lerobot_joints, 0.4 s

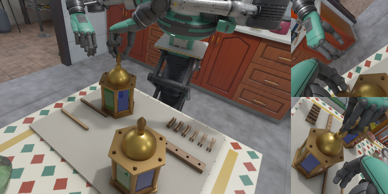R joints 49 71 -30 109 97 -73 -33, 484 -272 220, 5 -1 -100, 49 87 1, 30, tips 15 24 124, 24 69 125, 7 69 125, -10 41 65, -21 39 59. L joints 108 21 -94 89 107 -47 -31, 509 -112 256, 22 -7 -97, 2 100 -7, 14, tips 15 -31 125, 24 -60 126, 6 -60 126, -10 -41 60, -22 -40 55. Torso joints 229. Base. Camera 1015 194 515, -75 -28 -60, -41 91 10
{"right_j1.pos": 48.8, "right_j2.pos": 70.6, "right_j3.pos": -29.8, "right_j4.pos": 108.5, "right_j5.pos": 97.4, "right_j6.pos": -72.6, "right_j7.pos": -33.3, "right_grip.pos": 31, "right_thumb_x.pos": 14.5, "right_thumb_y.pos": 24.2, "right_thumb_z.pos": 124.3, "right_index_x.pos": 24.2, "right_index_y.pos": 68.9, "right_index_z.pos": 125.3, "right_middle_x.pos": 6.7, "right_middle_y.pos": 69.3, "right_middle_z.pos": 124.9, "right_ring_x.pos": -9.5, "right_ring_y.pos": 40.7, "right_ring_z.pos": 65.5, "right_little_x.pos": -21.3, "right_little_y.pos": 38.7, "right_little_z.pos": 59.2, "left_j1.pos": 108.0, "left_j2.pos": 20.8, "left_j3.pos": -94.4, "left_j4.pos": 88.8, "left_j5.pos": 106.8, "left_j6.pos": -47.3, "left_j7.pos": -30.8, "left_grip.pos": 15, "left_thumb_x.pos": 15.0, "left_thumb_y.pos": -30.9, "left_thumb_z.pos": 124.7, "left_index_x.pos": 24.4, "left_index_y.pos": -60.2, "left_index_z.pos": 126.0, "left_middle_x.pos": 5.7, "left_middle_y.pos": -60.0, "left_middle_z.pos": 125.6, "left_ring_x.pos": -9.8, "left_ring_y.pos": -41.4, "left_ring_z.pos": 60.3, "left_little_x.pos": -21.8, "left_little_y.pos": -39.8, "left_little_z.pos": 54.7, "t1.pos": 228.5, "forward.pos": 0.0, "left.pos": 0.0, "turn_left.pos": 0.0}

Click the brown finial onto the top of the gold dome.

{"right_j1.pos": 48.8, "right_j2.pos": 70.6, "right_j3.pos": -29.8, "right_j4.pos": 108.5, "right_j5.pos": 97.4, "right_j6.pos": -72.6, "right_j7.pos": -33.3, "right_grip.pos": 31, "right_thumb_x.pos": 14.7, "right_thumb_y.pos": 23.7, "right_thumb_z.pos": 124.3, "right_index_x.pos": 24.2, "right_index_y.pos": 69.0, "right_index_z.pos": 125.2, "right_middle_x.pos": 6.6, "right_middle_y.pos": 69.4, "right_middle_z.pos": 124.9, "right_ring_x.pos": -9.6, "right_ring_y.pos": 40.5, "right_ring_z.pos": 64.7, "right_little_x.pos": -21.0, "right_little_y.pos": 38.7, "right_little_z.pos": 59.0, "left_j1.pos": 106.7, "left_j2.pos": 20.6, "left_j3.pos": -95.0, "left_j4.pos": 88.7, "left_j5.pos": 106.0, "left_j6.pos": -46.7, "left_j7.pos": -30.8, "left_grip.pos": 0, "left_thumb_x.pos": 16.1, "left_thumb_y.pos": -40.8, "left_thumb_z.pos": 122.1, "left_index_x.pos": 22.9, "left_index_y.pos": -54.4, "left_index_z.pos": 124.3, "left_middle_x.pos": 5.7, "left_middle_y.pos": -55.9, "left_middle_z.pos": 124.0, "left_ring_x.pos": -9.8, "left_ring_y.pos": -42.6, "left_ring_z.pos": 57.1, "left_little_x.pos": -21.2, "left_little_y.pos": -41.1, "left_little_z.pos": 52.0, "t1.pos": 228.5, "forward.pos": 0.1, "left.pos": 0.0, "turn_left.pos": 0.0}
